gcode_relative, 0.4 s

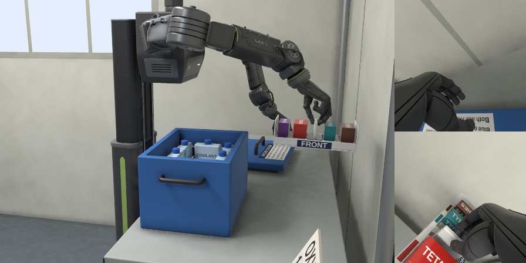R 555 -253 328, -1 0 -100, 99 11 -1, 3, tips 14 33 103, 19 49 105, 4 48 104, -9 36 47, -18 35 43. L 417 298 140, 0 0 -100, -87 -50 0, 33, tips 12 -16 104, 18 -62 105, 3 -62 105, -10 -63 103, -23 -65 92. Base. Camera 570 -1491 580, -27 94 -23, 96 28 0

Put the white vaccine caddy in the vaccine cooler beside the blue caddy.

T1 G91 G1 X-0.9 Y0.9 Z0.7 A0.0 B0.0 C0.0 S0.0
T2 G91 G1 X-0.8 Y0.7 Z0.1 A0.0 B0.0 C0.0 S33.1
M100 (base) -54.4 61.8 -6.2
